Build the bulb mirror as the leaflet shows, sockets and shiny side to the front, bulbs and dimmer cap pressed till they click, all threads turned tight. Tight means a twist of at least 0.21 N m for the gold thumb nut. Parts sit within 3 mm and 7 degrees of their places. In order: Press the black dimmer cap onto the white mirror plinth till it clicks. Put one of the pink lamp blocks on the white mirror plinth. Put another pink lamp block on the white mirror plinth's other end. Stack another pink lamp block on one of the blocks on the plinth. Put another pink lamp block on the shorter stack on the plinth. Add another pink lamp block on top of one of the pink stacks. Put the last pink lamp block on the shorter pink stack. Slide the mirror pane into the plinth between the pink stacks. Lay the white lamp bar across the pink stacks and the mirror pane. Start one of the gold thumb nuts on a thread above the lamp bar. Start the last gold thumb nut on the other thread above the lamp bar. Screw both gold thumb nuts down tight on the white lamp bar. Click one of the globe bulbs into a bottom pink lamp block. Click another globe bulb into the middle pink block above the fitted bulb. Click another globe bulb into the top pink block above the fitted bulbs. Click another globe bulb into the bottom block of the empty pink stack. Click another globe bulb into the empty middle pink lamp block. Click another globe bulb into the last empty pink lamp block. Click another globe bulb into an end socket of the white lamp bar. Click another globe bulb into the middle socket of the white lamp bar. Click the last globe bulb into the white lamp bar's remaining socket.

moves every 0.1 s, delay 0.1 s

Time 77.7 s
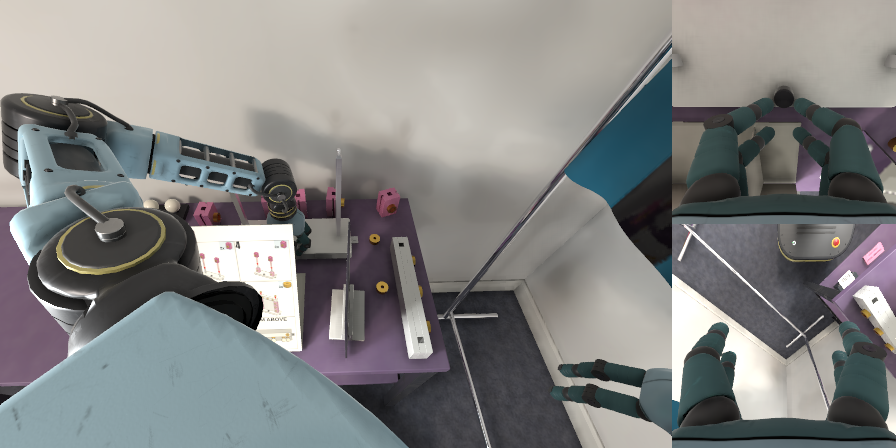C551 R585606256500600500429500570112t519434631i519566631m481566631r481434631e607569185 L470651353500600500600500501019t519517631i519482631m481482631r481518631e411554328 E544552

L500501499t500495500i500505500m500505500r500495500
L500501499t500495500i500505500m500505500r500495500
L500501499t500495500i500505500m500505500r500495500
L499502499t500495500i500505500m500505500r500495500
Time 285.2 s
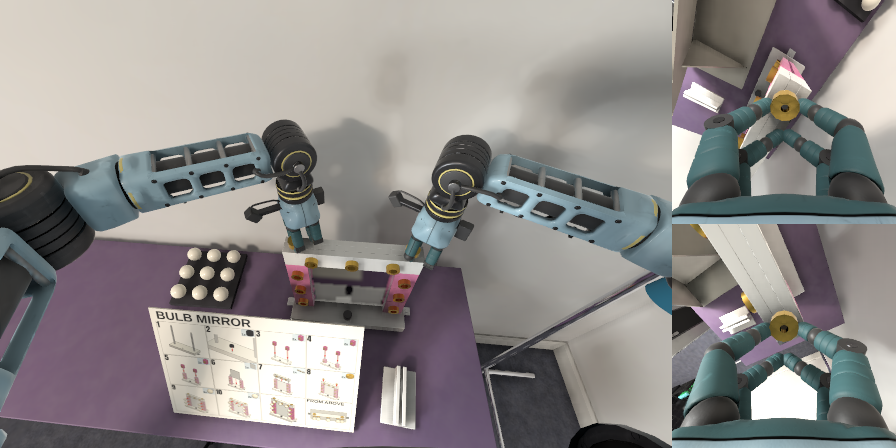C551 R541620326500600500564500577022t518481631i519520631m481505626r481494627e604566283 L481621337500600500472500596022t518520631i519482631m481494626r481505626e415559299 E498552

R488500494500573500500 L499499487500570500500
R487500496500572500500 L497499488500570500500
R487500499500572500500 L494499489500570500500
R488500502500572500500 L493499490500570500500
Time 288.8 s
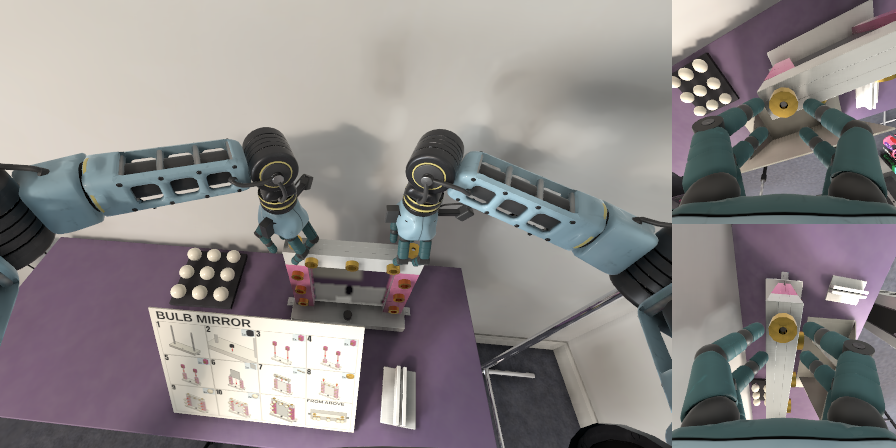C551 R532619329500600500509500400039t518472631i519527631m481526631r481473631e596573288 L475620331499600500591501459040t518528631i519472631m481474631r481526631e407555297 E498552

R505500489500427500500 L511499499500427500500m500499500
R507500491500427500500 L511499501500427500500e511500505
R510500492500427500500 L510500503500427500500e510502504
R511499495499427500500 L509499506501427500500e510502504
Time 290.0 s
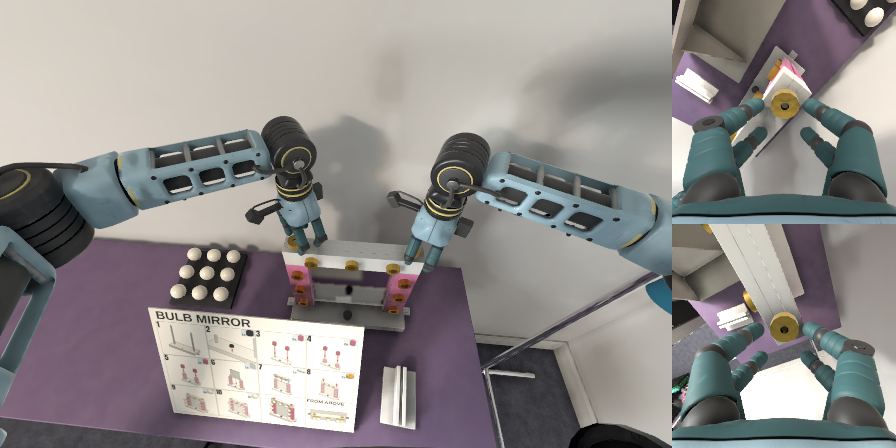C551 R541619327500600500540500592039t518472631i519527631m481527631r481473631e604566284 L481620338500600499440501580039t518528631i519472631m481473631r481527631e415558300 E498552

R499500511500426500500 L489501504501427500500
R496501510500427500500 L488502502500427500500
R495502508500431500500 L488501500500431500500
R496501505500451500500 L491501499500452500500
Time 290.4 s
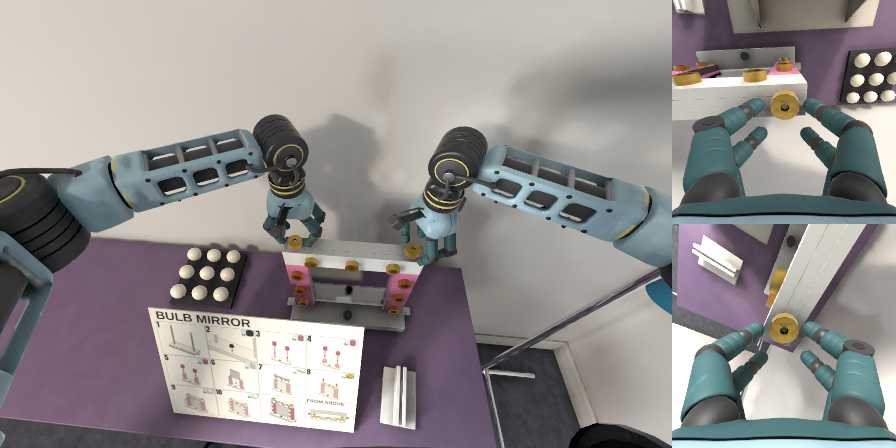C551 R541620331500600500455500589039t518472631i519527631m481527631r481473631e603564285 L477620340500600500400500505039t518528631i519472631m481473631r481527631e413560299 E498552

R497500502501474500500 L495500498500475500500
hold
hold
hold
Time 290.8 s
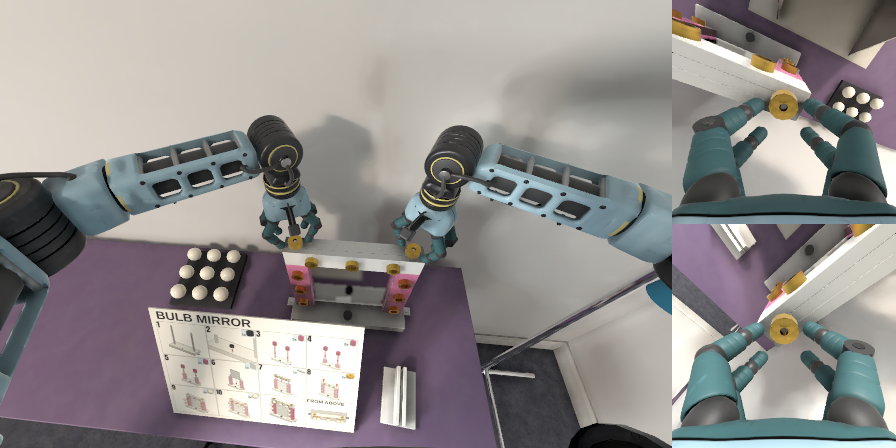C551 R540620332500600501428500570039t518472631i519527631m481527631r481473631e602564287 L476620340500600500404500473039t518528631i519472631m481473631r481527631e412561298 E498552

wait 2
R500499499500504500500t500511500i500488500m500488500r500511500 L500500499500504500500t500489500i500512500m500511500r500488500
R501499498500510500500 L501500499500510500500
R502500496500521500500i500492500m500492500r500508500 L503499499500521500500t500494500i500506500m500505500r500495500
R503500494500534500500t500503499i500493497m500494498r500506498 L506499499500534500500t500496499i500508498m500507498r500493498
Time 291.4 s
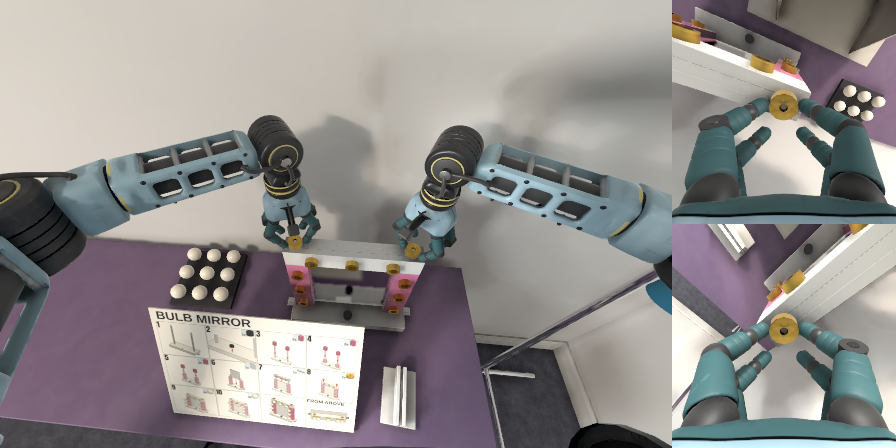C551 R540620332500600501431500573025t518479631i519521631m481520631r481480631e602564286 L476620340500600500403500478025t518520631i519479631m481479631r481520631e412561298 E498552

R503500491500549500500t500509496i500483493m500487494r500513494 L508499498500549500500t500490496i500518493m500515494r500485494
R503500489500561500500t500515493i500474488m500479489r500521490e504500496 L510500497501561500500t500484493i500526488m500523489r500477489
R501499488500568500500r500517492 L510499495501567500500m500518491r500482491
R499499487500571500500t501517494i500473488m500488495r500512495 L509499493500570499500t500482493i500526488m500512494r500488494
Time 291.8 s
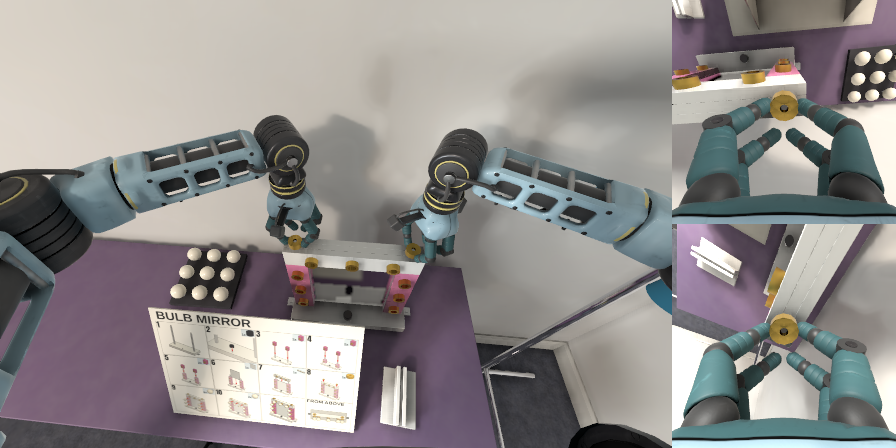C551 R541620330500600500476500597023t518481630i519520631m481507626r481493626e603565285 L478620340500600500404500529022t518519631i519481631m481493626r481506626e414560299 E498552

R497499487500572500500 L508499491500571500500i500526489m500511495
R495499488500572500500 L506499489500571500500
R492499490500571500500 L504499488500571500500
R491499492500571500500 L502499487500571500500
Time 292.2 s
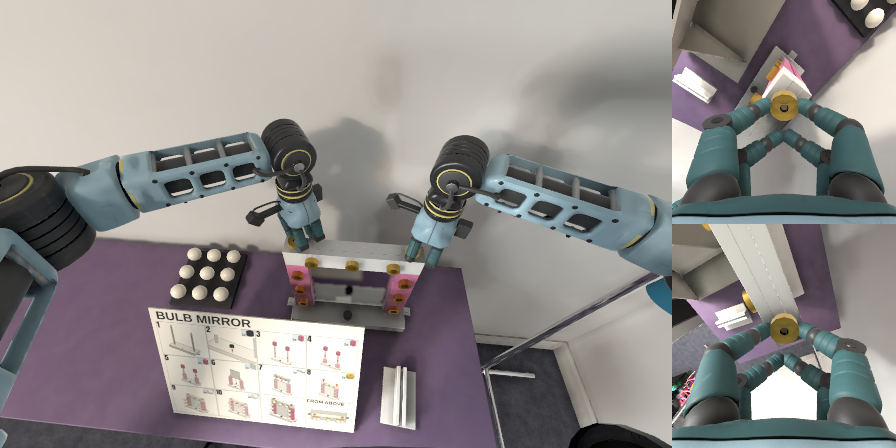C551 R541620326501600500558500582022t519481630i519520631m481505626r481494626e604566283 L481621337500600500458500591022t519519630i519481631m481494626r481505626e415559299 E498552

R490499494500571501500 L500499487500571500500
R489499496500572501500 L497499487500571500500e495493499
R488499498500572500500 L495499488500571500500
R489499501500572500500 L493499489500571500500
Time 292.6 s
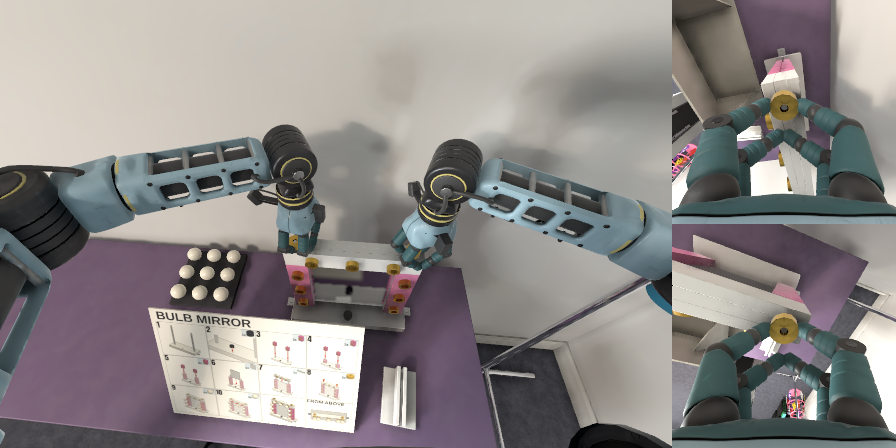C551 R538620324500600499599500510022t519481630i519519631m481505627r481494626e603569284 L481621334500600500540500591022t519519630i519481631m481494626r481505626e414558299 E498552

R490499503500572500500 L491499491500571500500
R491499505501572500500 L490499492500571500500
R493499507500572500500 L489499495500571500500
R494499508500572500500 L489499497500571500500
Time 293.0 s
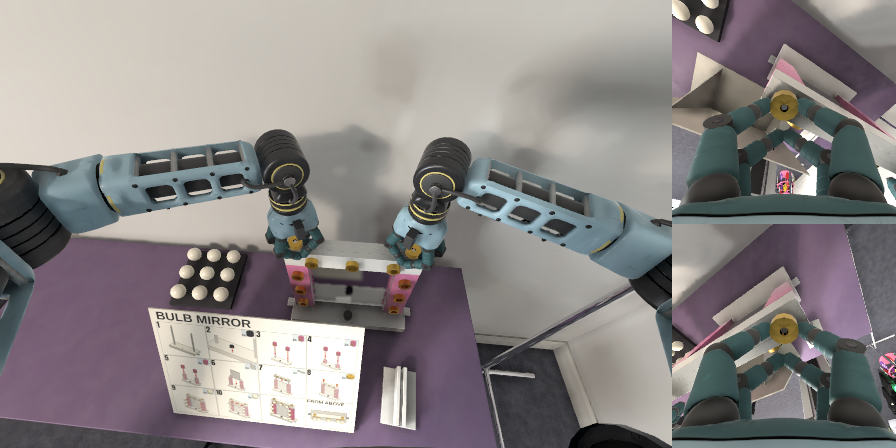C551 R534620326499600499573500431022t519481630i519519631m481505627r481494626e599572286 L479621331500600500595500530022t519519630i519481631m481494626r481505626e410556298 E498552

R497499509500571500500 L489499499500571500500
R499499509500571499500 L489499501500571500500
R502499509500571499500 L490499504500570500500
R504499509500572499500 L492499506500571500500
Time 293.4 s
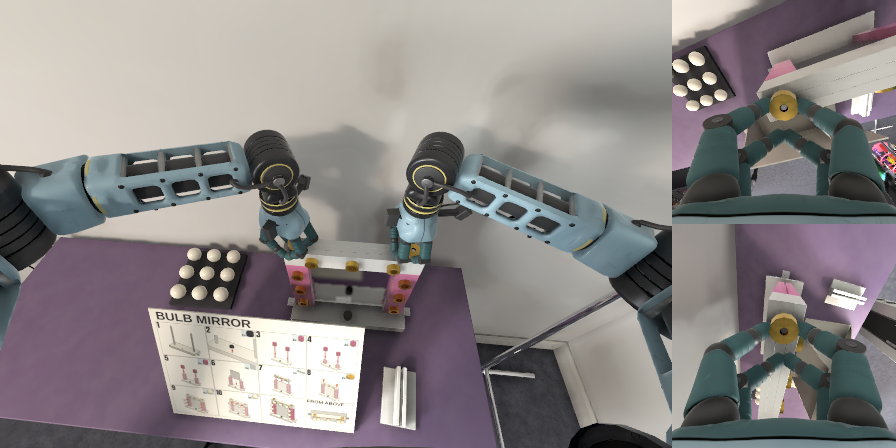C551 R532620329499600499496499400022t519481630i519519631m481505627r481494626e596574287 L475621331500600500585500448022t519519630i519481631m481494626r481505626e407556296 E498552

R506499508501572500500 L493499507500571500500
R508499506501572500500 L495499508500571500500
R509499504501571500500e501504497 L498499509500571500500
R510499502500571500500 L500499509500571500500i501527487
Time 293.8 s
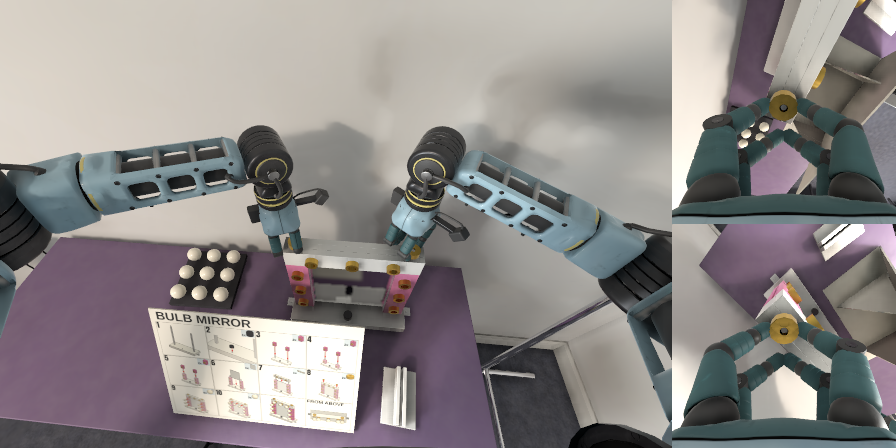C551 R534621333499600500421500438022t519481630i519519631m481505627r481494626e595577287 L473621334500600500517500401022t519518630i519481631m481494626r481505626e407555296 E498552

R511499500500571500500 L502499509500571500500
R511499498500568500500 L504499508501567500500e510497505
R507499497500548500500 L503499505501547500500e508497504
R503499497500525500500 L502499502500525500500
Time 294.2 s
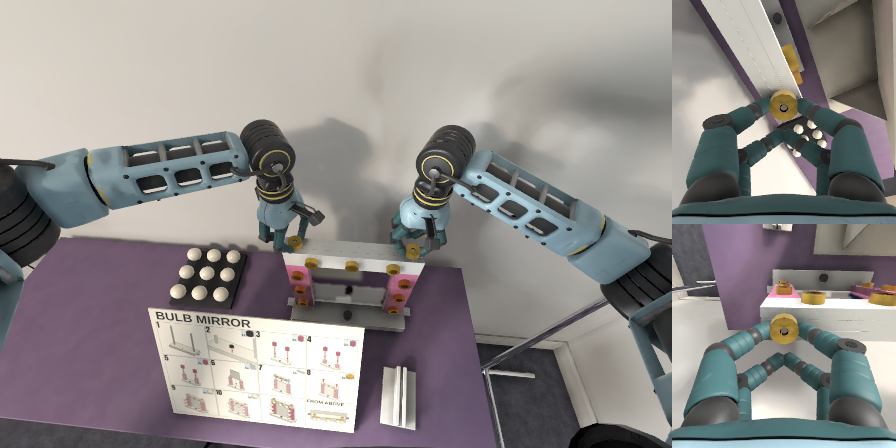C551 R538621334500600501402500518022t519481630i519519631m481505627r481494626e596579285 L473621338500600500438500421021t519518630i519481631m481494626r481505626e409555297 E498552

Ri501473488m500489494 L500499500500508500500
Ri501473488 L499499499
Ri501473488
R499499499499498499500t500512496i501479492m500492496r500508496 L499499499500498500500t500487496i501521492m500509496r500491496
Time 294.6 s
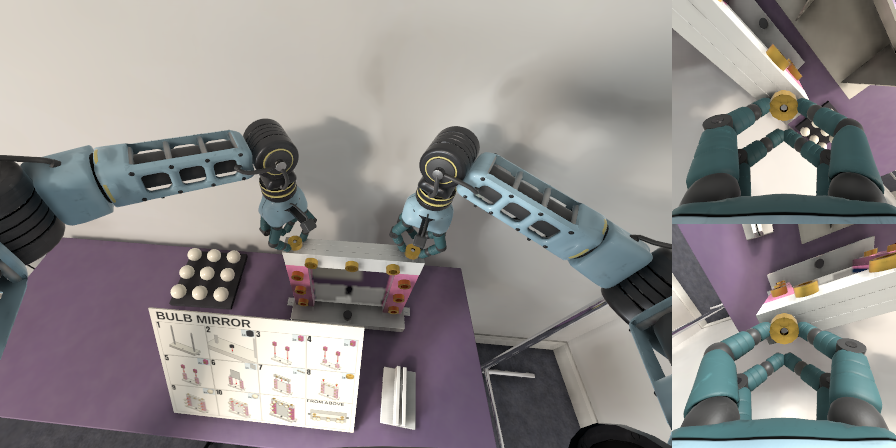C551 R539621333500600501408499539022t519481630i519519631m481505627r481494627e596580284 L474621339500600500422500437021t519519630i519481631m481494626r481505626e410554298 E498552

R498499499500490499500t500504499i500493498m500497499r500503499 L498499498500490500500t500496499i500507498m500503499r500497499
R496498499500479500500t500499500i500501500m500501500r500499500 L497498496500479500500t500501500i500499500m500499500r500501500
R493497499500460500500t500497500i500503500m500503500r500497500 L495498493500459500500t500503500i500497500m500497500r500503500
R490497499500443500500t500495500i500505500m500505500r500495500 L495497490500443500500t500504500i500495500m500495500r500505500
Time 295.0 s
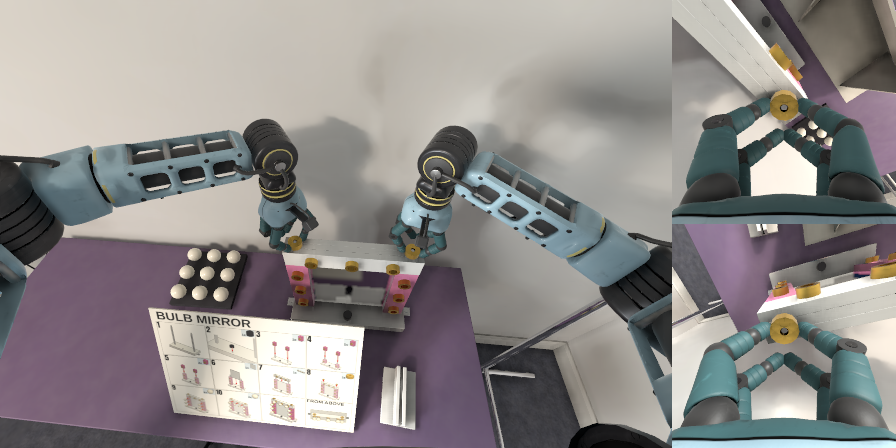C551 R538621334500600500406500533023t519481631i519520631m481506627r481493627e596579285 L474621339500600500427500432023t519520631i519480631m481494627r481506627e410554298 E498552

R489498497500431500500t500491500i500508500m500515503r500486503 L496498488500432500500t500509500i500492500m500486503r500514503
R489498495500427500500t500494500i500506500m500516503r500484503 L498498487500428500500t500507500i500492499m500484503r500516503
R490499493500427500500t500497500i500502500m500514503r500486503 L500499488500427500500t500503500i500497499m500486503r500514503
R491499491500427500500m500509502 L502499488500427500500m500491502r500509502e498500499
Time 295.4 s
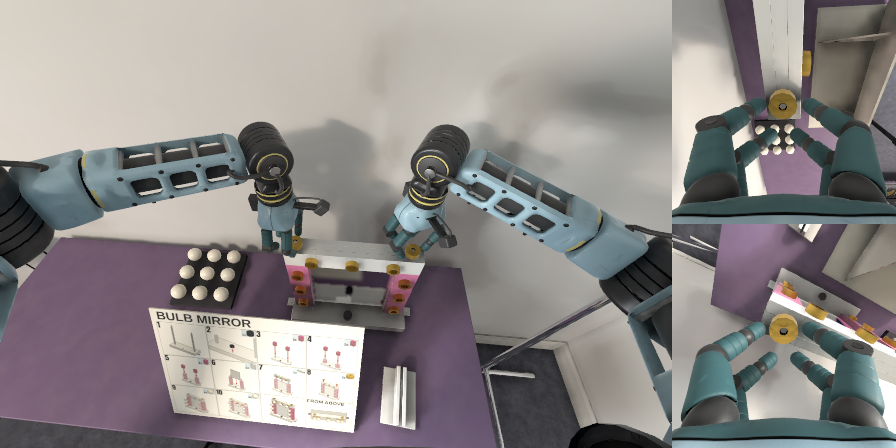C551 R535620333500600500410500457039t519472631i519528631m481518629r481482629e595577287 L473620335500600500495500400039t519528631i519472631m481482629r481518629e407555297 E498552

R494499489500427500500r500495501 L505499489500427500500i500501500e500499500
R496499488500426500500 L507499490500427500500m500497501r500503501
R499499487500426500500m500502500 L510500492500427500500
R501499487500426500500 L511500494500427500500
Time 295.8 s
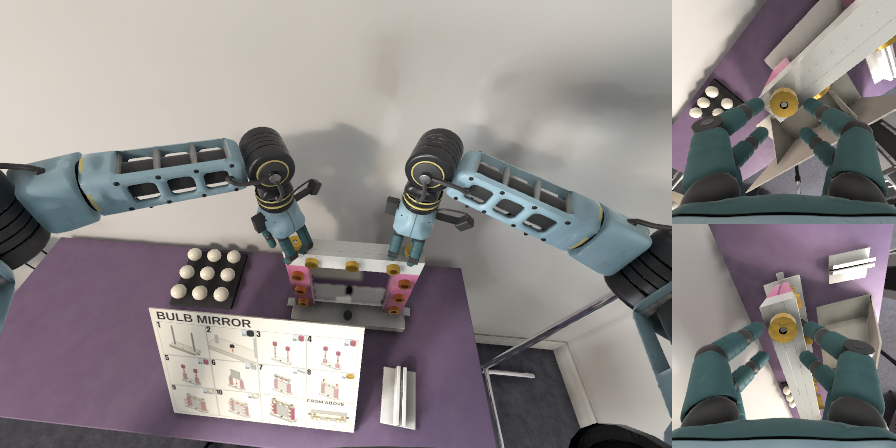C551 R532620330500600500476500403039t519472631i519528631m481526631r481474631e596574288 L474620332500600500574500432040t519528631i519472631m481474631r481526631e407555296 E498552

R503499488500427500500 L511500497500427500500
R505500489500427500500 L511499499500427500500
R507499491500427500500 L511499501500427500500
R510500492500426500500 L510499503500427500500
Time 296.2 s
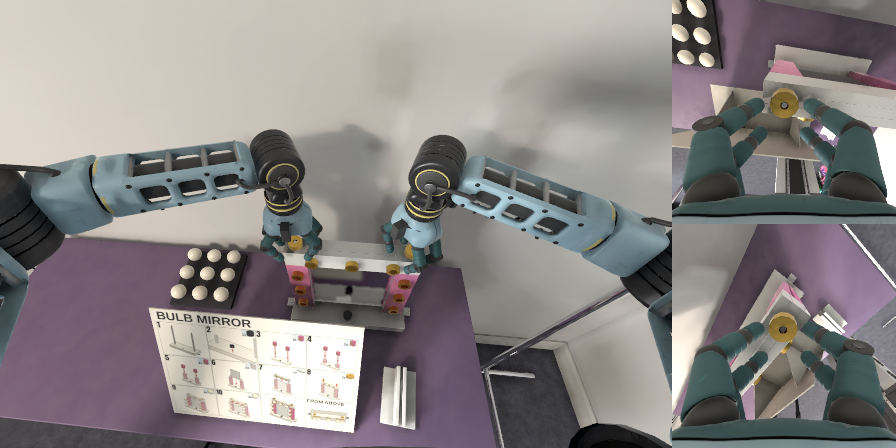C551 R533620326500600500559500420039t519472631i519527631m481527631r481473631e598572287 L478620331500600500599500513040t519528631i519472631m481473631r481527631e409556298 E498552

R511499495500426500500 L508500506500427500500e510502504
R512499497500426500500 L507500508500427500500e510501504
R511499499500427500500 L505499510501427500500
R510499502500427500500 L503499510501427500500
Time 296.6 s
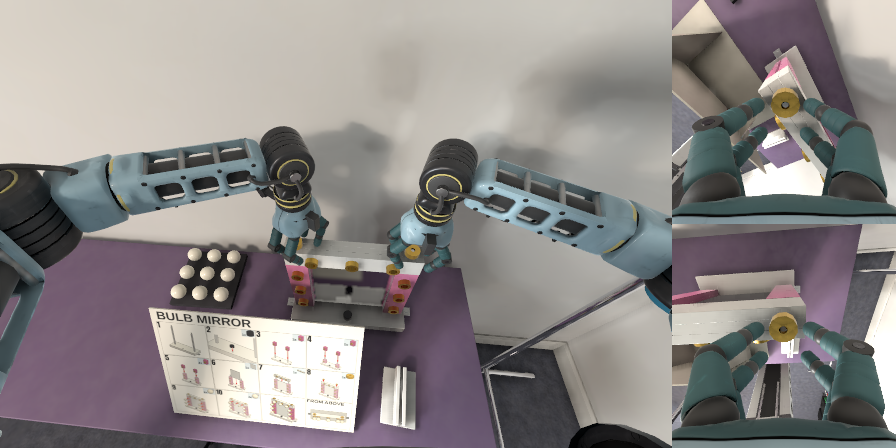C551 R537620325500600500600500495039t519472631i519527631m481528631r481473631e602569285 L481620333500600499553501585040t519528631i519472631m481473631r481527631e413557299 E498552

R509499504500427500500 L500499510500427500500
R508500506500426499500 L497500510500427500500
R506500508500426500500 L494500509500427500500
R504500510500426500500 L492500508500427500500
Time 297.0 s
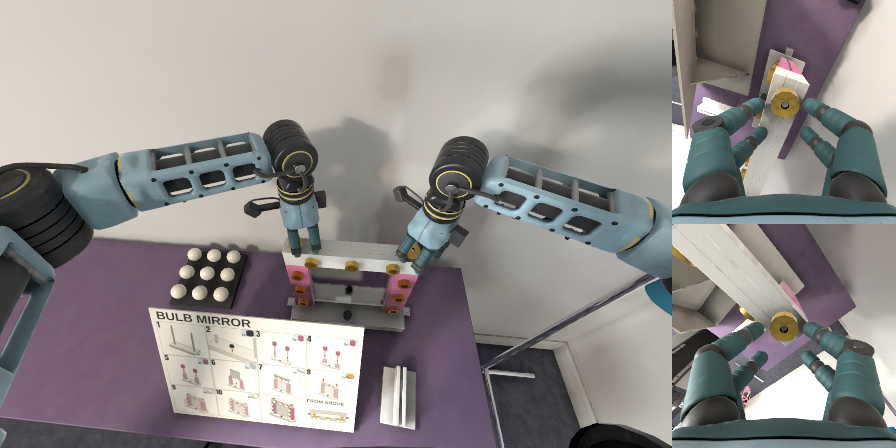C551 R540620326500600500575500566039t519472631i519527631m481528631r481473631e604566284 L482620336500600500479500598040t519528631i519472631m481473631r481527631e415558300 E498552

R502500511500427500500 L490500506500428500500
R499500510500426500500 L489500504500428500500
R496500510500426500500 L488501501500427500500
R494501508500430500500 L488502500500431500500
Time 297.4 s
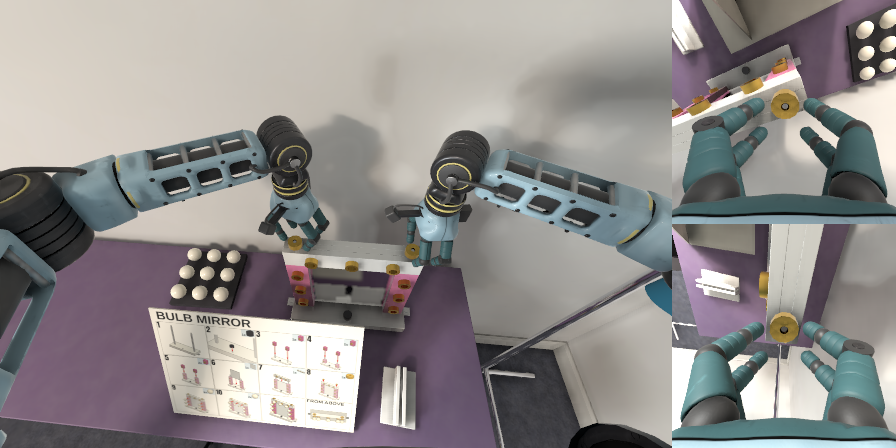C551 R541620330500600500486500599039t519472631i519527631m481528631r481473631e603565285 L479620340500600500407500537040t519528631i519472631m481473631r481527631e414560299 E498552

R495501506501451500500 L491501499500451500500e495500498
R497500502501475500500
L499499498500492500500
hold
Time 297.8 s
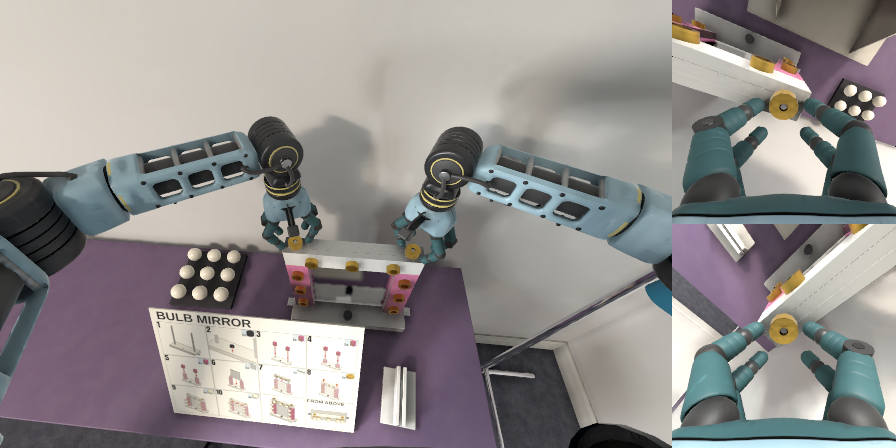C551 R540621332500600500429500570039t519472631i519527631m481528631r481473631e602564286 L476621340500600500403500474040t519528631i519472631m481473631r481527631e412560298 E498552

hold
hold
L499500499
R500500499500502500500t500511500i500488500m500488500r500511500 L499500499500502500500t500488500i500512500m500512500r500488500
R500500498500506500500 L500500499500506500500
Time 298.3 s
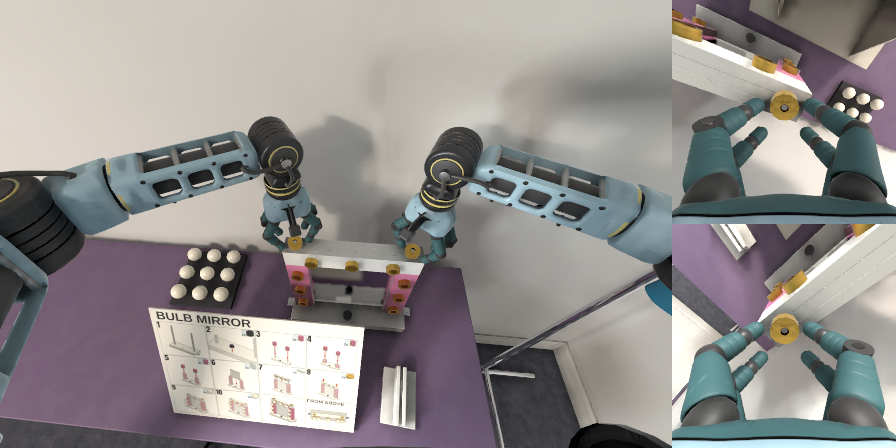C551 R540621332500600500428500570039t519472631i519527631m481528631r481473631e602564286 L476621340500600500404500473040t519528631i519472631m481473631r481527631e412560298 E498552

R501499497500515500500t500510500i500493500r500510500 L502499499500515500500t500492500i500508500m500508500r500493500
R503499495500527500500t500502499i500493497m500495498r500505498 L505499499501527500500t500497499i500506498m500506498r500494498
R503500493500541500500t500508497i500483493m500488495r500512495 L507500499501542500500t500490496i500516494m500513494r500487494
R503500491500555500500t500514494i500474488m500481490r500519490 L509500498500555500500t500484493i500525489m500521489r500478489
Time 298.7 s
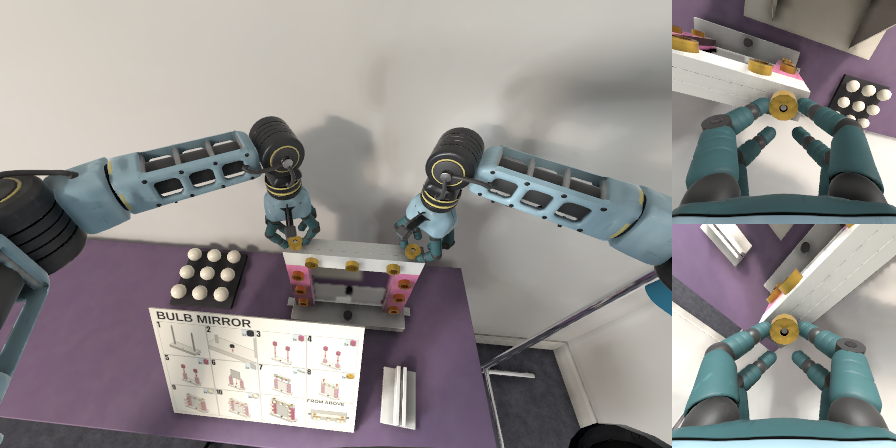C551 R541621332500600500440500580025t519480631i519521632m481516631r481484631e602565286 L477621340500600500401500488025t519520632i519479631m481483631r481517631e412560298 E498552

R502499489500565500500t500514494 L510499496500565500500i500523489m500517491r500482491
R501499487500570500500t500517493i500472488m500487494r500513494 L510499494500569500500t500482493i500526489m500513494r500487494
R499499487500571500500e501502498 L509499491500571500500
R496499488500572500500 L507499490500571500500
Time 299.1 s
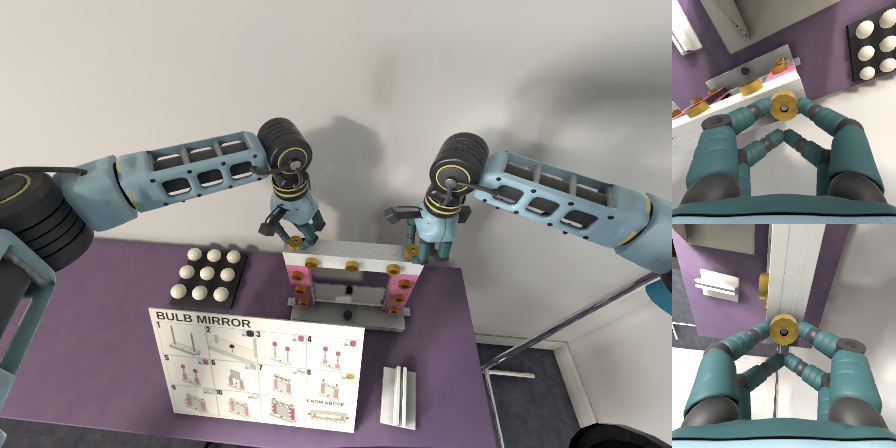C551 R541621329500600500507500600022t519481630i519519631m481506626r481494625e604566284 L480621339500600500417500556022t519519631i519481630m481494626r481505626e414559299 E498552

R494499489500572500500 L506499488500571500500
R492499490500572500500 L503499487500571499500
R490499492500572500500 L501499487500571499500
R489499494500571500500 L499499487500571500500
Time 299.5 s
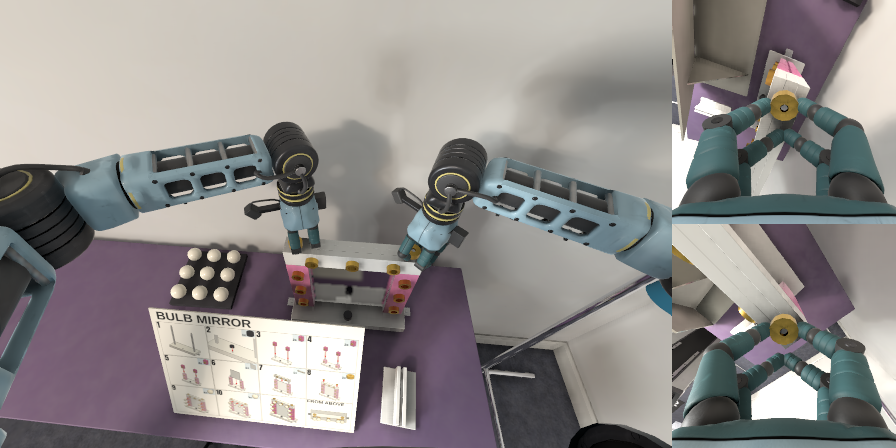C551 R540621325501600500580500560022t519481630i519519631m481506626r481494626e604567283 L482621336500600500488500599022t519519631i519481631m481494626r481506627e415558299 E498552

R489499496500571501500 L496499487500570500500
R489499499500572501500 L494499488500570500500
R489499501500572501500 L492499489500571500500
R490499503500572500500 L491499491500571500500
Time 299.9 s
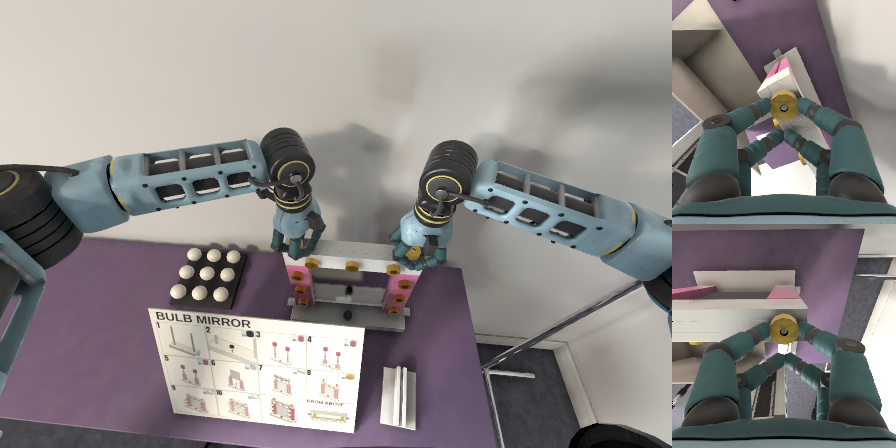C551 R536621324500600500598500479022t519481630i519519631m481506626r481494626e601570284 L480621332500600500566500575022t519519631i519481631m481494626r481506627e412558298 E498552

R491499505500572500500 L489499493500571500500e492495497
R493499507500572500500 L489499496500571500500e492493497
R495499508501572500500 L488499498500571500500
R497499509501571500500 L489499500500571500500
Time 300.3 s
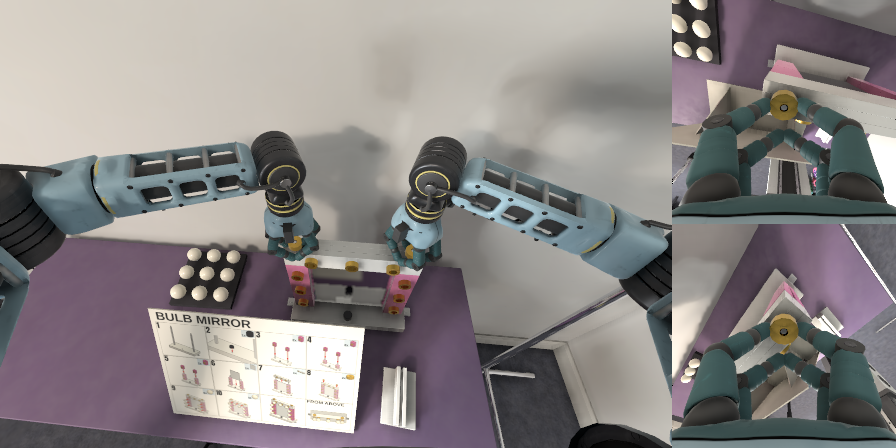C551 R533621327500600499547499412022t519481630i519519631m481506626r481494626e598573286 L477621331500600500600500499022t519519631i519481631m481494626r481506627e409556297 E498552

R500499509501571500500e494504503 L490499503500571500500
R502499509501572500500 L491499505500571500500
R504499509501572500500 L492499507500571500500i501527488
R506499508500572500500 L494499508500571500500
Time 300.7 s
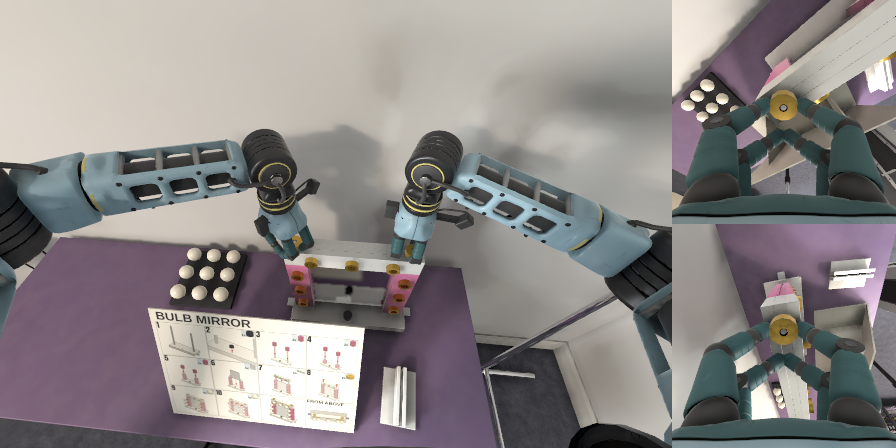C551 R533621330500600500464500407022t519481630i519519631m481506626r481494626e596575287 L474621332499600500565501424022t519518631i519481631m481494626r481506627e407554296 E498552

R507499507501572500500 L496499509500571500500
R506499509502572500500 L499500510499572499500
R505499510502573499500 L501500511499572499500t499486494i501529487
R507499513502574499500t499510497i500472487m500487494r500513494 L504500512499572499500
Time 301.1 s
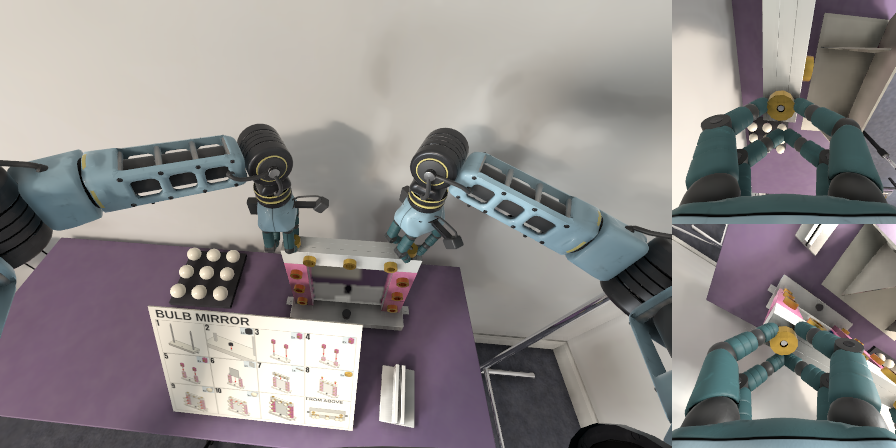C551 R535621332500600498407499464013t519489628i519518632m481506626r481494626e595578288 L472621337499600501487501401022t519515630i519478632m481494626r481506627e407555299 E498552

R508499516503562500500 L505501511499559500500t500489496i501531486
R508499517505551499500t500502501i500479489m500488495r500514495 L503501507499536500500
Rt500499501i500484490m500492498r500510498 Lt500487495i501530486
R505499516516546496500t500496502i500488492m500495501r500505501 Li501530486
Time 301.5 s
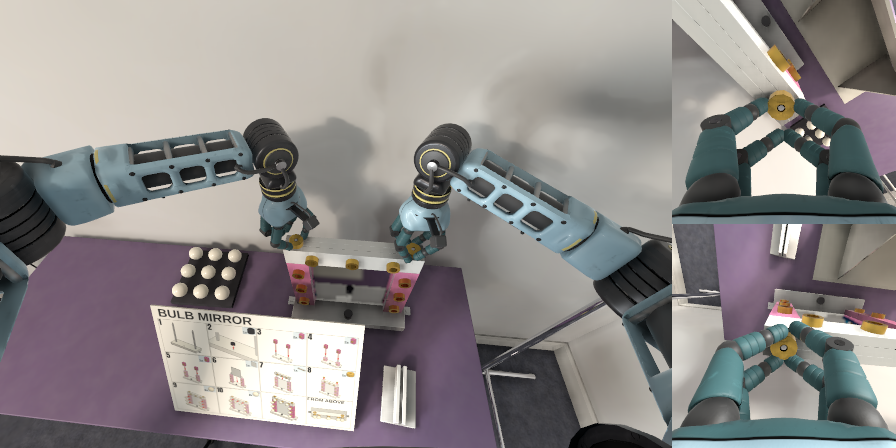C551 R537621330499599486400499500000t519497626i519513634m481508626r481492625e594579288 L474621340500600500425500434022t519516630i519478632m481494626r481506627e410555299 E498552

R499500500502499500500t500495502i500490492m500496502r500503502 L499500500500499500500 B500500500
Rr500502503
Li501529487
Ri500494495 Lt500482494i501525489
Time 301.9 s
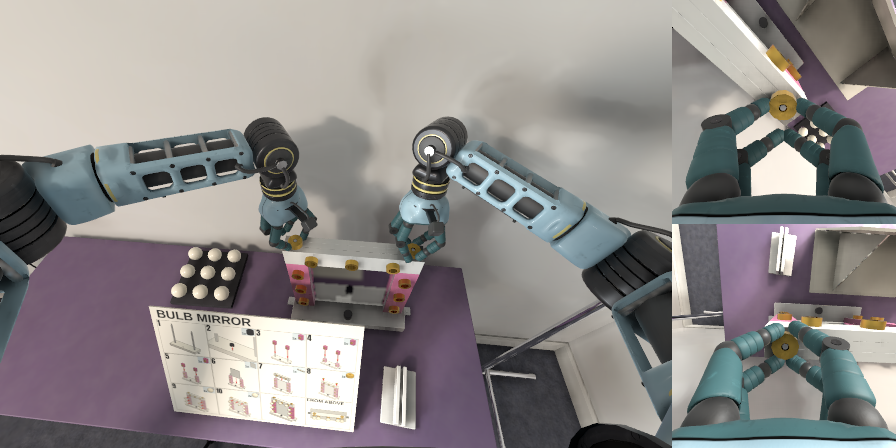C551 R537621329498596472400497497001t519493628i519510632m481508625r481493625e590578289 L474621339499600499424499436022t519519631i519482631m481494626r481506627e410554298 E498552

Rr500503501 Lt500482493i501525488
Rt499499501i500497498m500499500r500502500 Lt500489496i501518493m500508496r500492496
Rt499493502i500504500m500506502r500495502 Lt500498499i500505498m500502499r500498499
R500501498502505499500t500484503i500515502m500516503r500483503 Lt500503500i500500499m500498500r500502500
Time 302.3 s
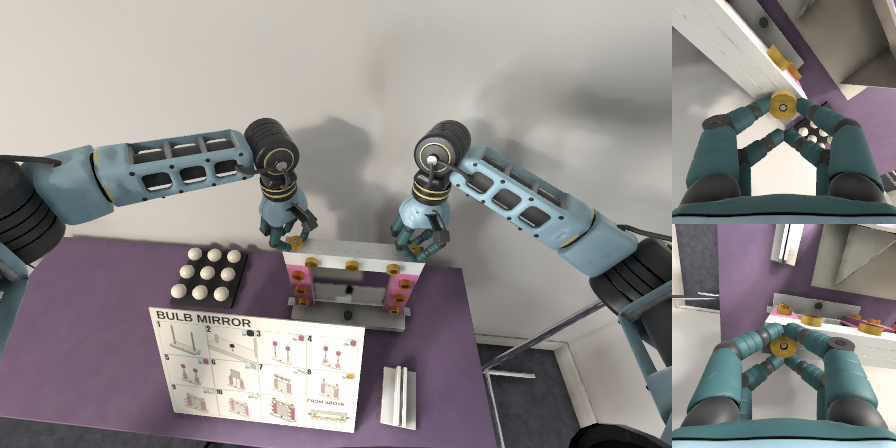C551 R537621329498599483400498497000t519491628i519508629m481507628r481493628e594579287 L474621339500600500424500435022t519518631i519480631m481494627r481506627e410554298 E498552

Rt500481502i500521502m500522503r500478503 Lt500505500i500498499m500497500r500503500
Rt500486501i500520502m500522503r500478503 Lt500508500i500495499m500491501r500509501
Ri500511501m500519502r500480502 Lt500508501i500493500m500485503r500515503
Rm500515501r500483501 Lt500504500i500493500m500485503r500516503
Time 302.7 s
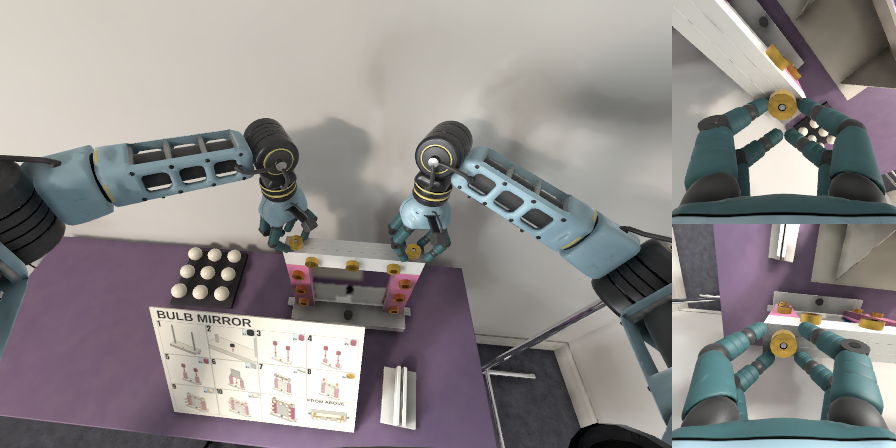C551 R537620329498599485400499501036t519473631i519525631m481522630r481479630e594579287 L474621339500600500424500435031t519523631i519476631m481490627r481510627e410554298 E498552

Rm500512501r500486501 Li500498500m500488502
Rr500499500 Lm500492502r500507502
Rr500505500 Lr500504501
Rr500507500 Lr500503501
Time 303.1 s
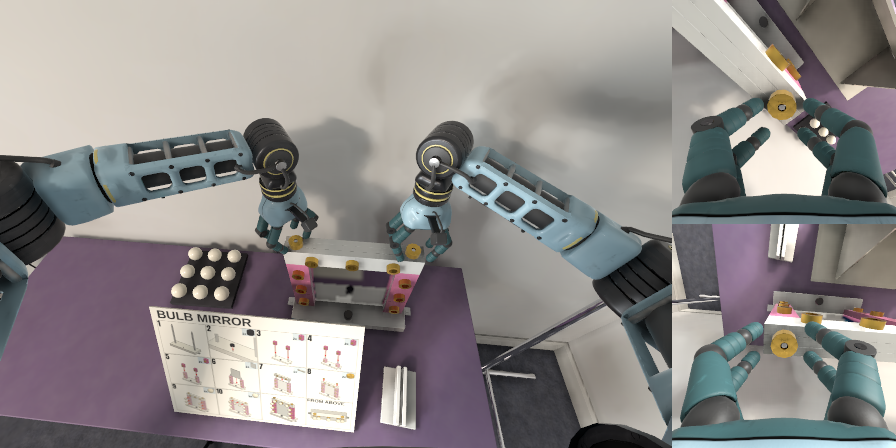C551 R537620330498599486400498502043t519471631i519529631m481531630r481463631e594579287 L474621339500600500424500435040t519527631i519471631m481475630r481525630e410554298 E498552

hold
Rm500506501
Rm500505502
hold
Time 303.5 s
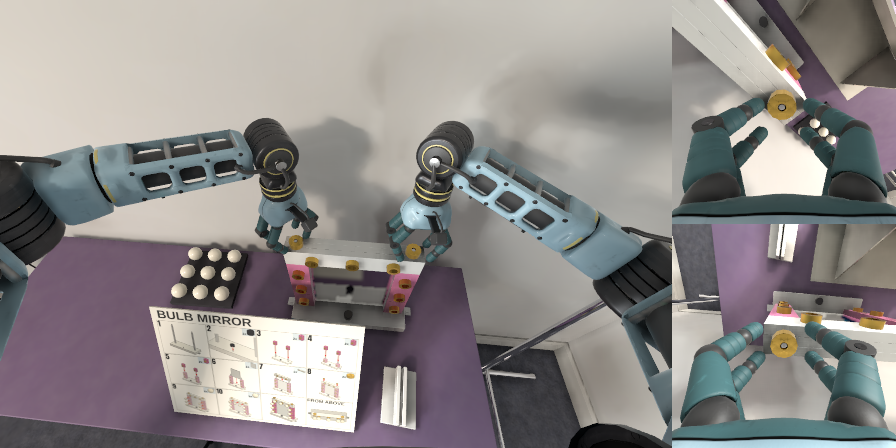C551 R537620330498599486400498502043t519471631i519529631m481532631r481470631e594579287 L474621339500600500424500435039t519527631i519472631m481473631r481527631e410554298 E498552

Rm500504502
R499500499500499499500t500501500i500499500m500502501r500501500 L499500499500498500500
R499496498502499499500t500506499i500491498m500492499r500509498e502494502 L499499499500491500500
R499490499505497498500t500512497i500481495m500482496r500519495e504489503 L498499498500480499500
R499487501507492499500t500500501i500500501m500497500r500501500e505485504 L497498495500463499500
R497487503508482500500t500496501i500506501r500495501e503487504 L496497492500450500500
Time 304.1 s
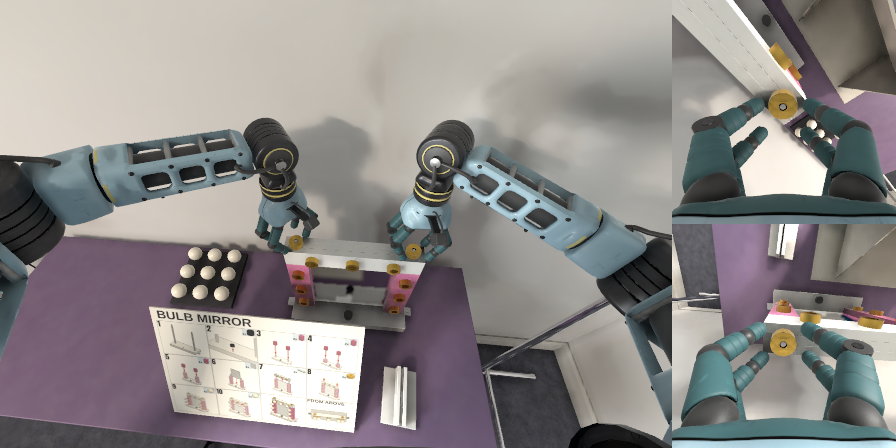C551 R537620329498599487400498501035t519474631i519525630m481529631r481475630e595577287 L474621339500600500428500431039t519527631i519472631m481473631r481527631e410554298 E498552

R494491504508463501500i500509502r500491502 L496497489500442500500
R491495503507444501500 L497498489500439500500
R490498502505433501500m500501500 L499499489500438500500
R491499500503429500500 L501500490500438500500
